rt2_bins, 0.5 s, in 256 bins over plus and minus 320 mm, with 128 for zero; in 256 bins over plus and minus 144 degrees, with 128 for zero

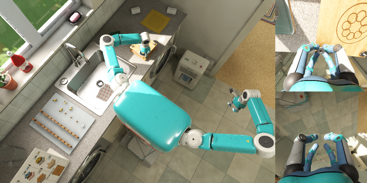R 419 -381 231, 0 0 -100, 50 -86 0, 26, tips 0 -20 123, 20 0 123, 0 20 123, -20 0 123. L 450 390 85, 1 1 -100, 59 81 1, 15, tips 0 14 123, 14 0 123, 0 -14 123, -14 0 122. Base. Camera -234 -122 1438, 26 24 -93, 62 -78 -3

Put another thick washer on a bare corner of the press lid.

0 128 128 128 128 128 128 201 128 128 128 128 128 128 128 128 128 128 128 128 128 128 126 128 128 128 255 128 128 128 128 128 128 128 128 128 128 128 128 128 128 128
